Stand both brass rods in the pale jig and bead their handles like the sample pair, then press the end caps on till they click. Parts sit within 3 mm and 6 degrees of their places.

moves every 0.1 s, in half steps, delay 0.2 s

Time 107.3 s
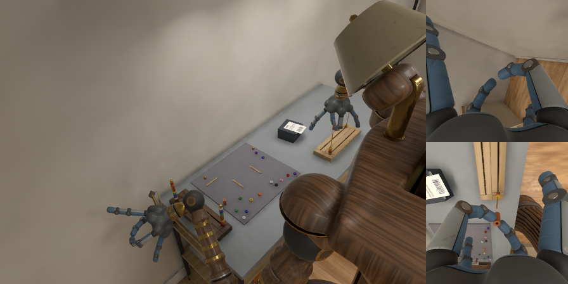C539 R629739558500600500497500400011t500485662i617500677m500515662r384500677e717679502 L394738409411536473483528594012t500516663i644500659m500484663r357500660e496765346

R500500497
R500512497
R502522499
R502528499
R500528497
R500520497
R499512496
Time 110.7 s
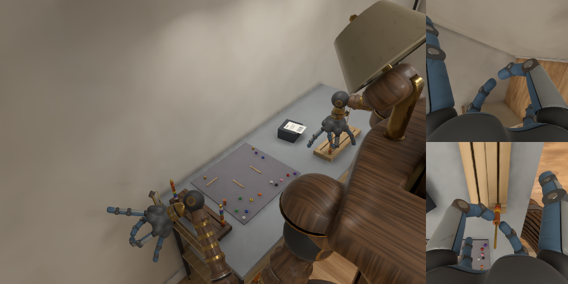C539 R630769558500600500497500400021t500480662i618500676m500520662r382500676e715695498 L394738409411536473483528594012t500516663i644500659m500484663r357500660e496765346

R500478497i513500490r487500490
R500456497i508500493r493500494
R499430496r495500496
R496410495
R484406490i502500499r499500499
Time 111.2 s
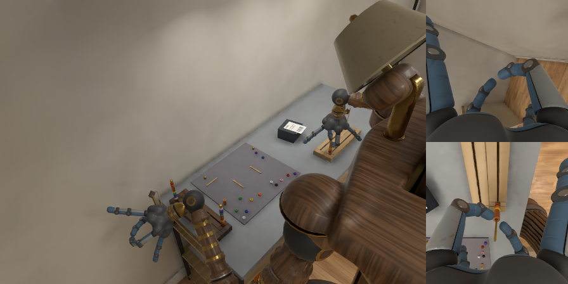C539 R630765558500600500497500400023t500479663i643500660m500521663r357500660e716692499 L394738409411536473483528594012t500516663i644500659m500484663r357500660e496765346

R466416481e488454533
R441458468
R418500456r499500499
R407522449497502500500
R407528449
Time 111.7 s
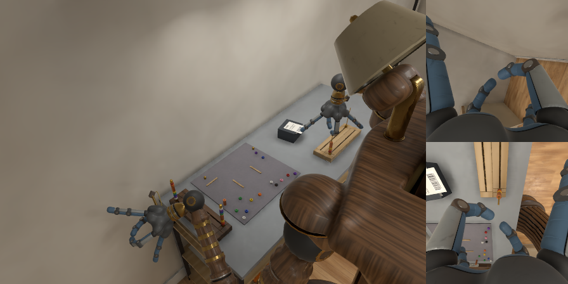C539 R622744554500600501497501400023t500479663i646500657m500521663r355500658e714682505 L394738409411536473483528594012t500516663i644500659m500484663r357500660e495766346

R410528449
R410526449
R410526449501500502500e431524551
R410526449501502502500
R410526449
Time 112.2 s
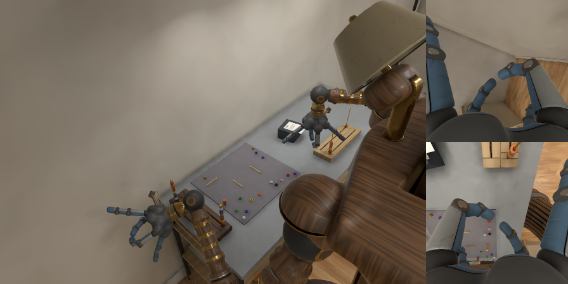C539 R596752541501600500495500400023t500479663i646500657m500521663r354500658e698690520 L394738409411536473483528594012t500516663i644500659m500484663r357500660e495766346

R410526449
R411526451
R411528451
R411526451500502500500
R410526449
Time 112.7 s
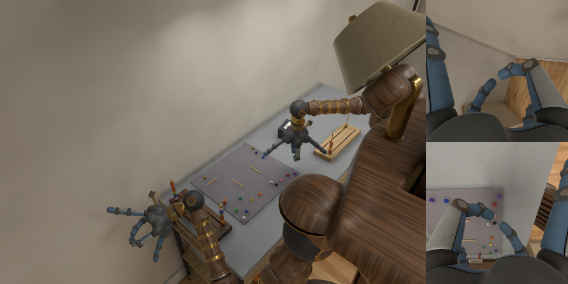C539 R571760528501600500494500400023t500479663i646500657m500521663r354500658e674698533 L393739409411536473483528594012t500516663i644500659m500484663r357500660e495766346

R410526449
R410526449500500503500
R411526451
R411528451500502503500e399520502
R410526452
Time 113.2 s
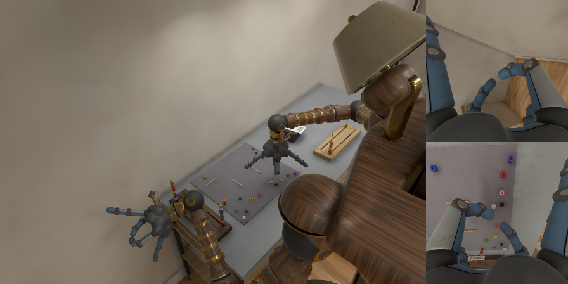C539 R546768515501600500493500400023t500479663i646500657m500521663r354500658e646706539 L393739409411536473483528594012t500516663i644500659m500484663r357500660e496766346

R411526451
R413526453
R413526453501502502500
R417526454
R423524459
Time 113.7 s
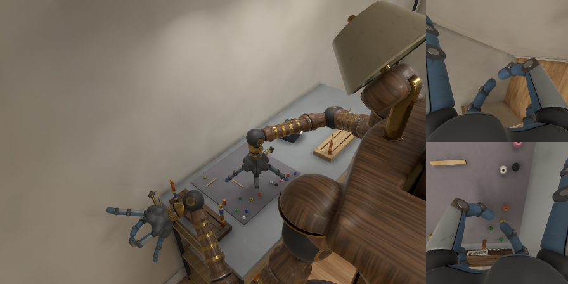C539 R520776502501600499492500400023t500479663i646500657m500521663r354500658e617711538 L393739409411536473483528594012t500516663i644500659m500484663r357500660e496766346

R442516470
R462510479
R484504490
R497500497
hold
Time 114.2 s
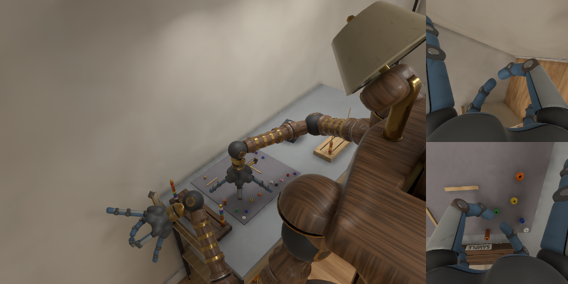C539 R501782492501600500491500400023t500479663i646500658m500521663r354500658e597714533 L393739408411536473483528594012t500516663i644500659m500484663r357500660e496766346

hold
hold
hold
R504498502
hold
hold
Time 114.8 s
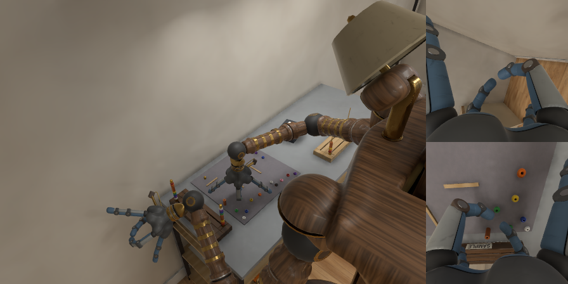C539 R501782492500600500491500400023t500479663i646500658m500521663r354500658e597715532 L393739408411536473483528594012t500516663i644500659m500484663r357500660e496766346

R501500502
hold
hold
hold
hold
